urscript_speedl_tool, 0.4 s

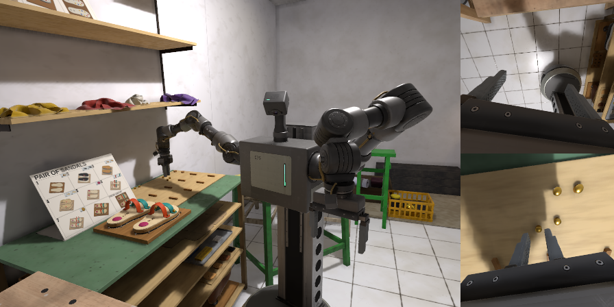R -438 516 1782, 0 100 -1, 32 0 95, 28. L 247 376 648, 0 100 0, -72 0 69, 110. Base. Camera 568, -1 22 98, 100 5 0

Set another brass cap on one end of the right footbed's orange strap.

speedl(in_tool([0.002, 0.002, 0.001, 0.00, 0.00, 0.00]), a=5) # right
rq_move(190) # right
speedl(in_tool([0.000, 0.000, 0.000, 0.00, 0.00, 0.00]), a=5) # left
rq_move(0) # left
set_base([0.000, 0.000, 0.000])
